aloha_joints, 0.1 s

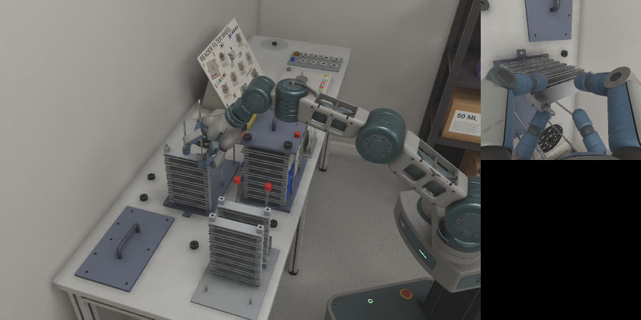R joints -60 96 52 38 -5 52 45, 701 -235 231, 54 -32 -78, 11 -89 44, 54, tips 0 -37 157, 37 0 157, 0 36 157, -37 0 157. Torso joints 550. Base. Camera 804 726 951, -17 -77 -62, -98 22 1
[-1.054, 1.681, 0.902, 0.658, -0.087, 0.907, 0.782, 0.34, 0.000, -0.037, 0.157, 0.037, 0.000, 0.157, 0.000, 0.036, 0.157, -0.037, 0.000, 0.157, 0.550, 0.000, 0.000, 0.000]

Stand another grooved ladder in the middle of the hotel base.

[-0.951, 1.555, 0.822, 0.627, -0.058, 1.037, 0.830, 0.34, 0.000, -0.037, 0.157, 0.037, 0.000, 0.157, 0.000, 0.036, 0.157, -0.036, 0.000, 0.157, 0.549, 0.000, 0.000, 0.000]
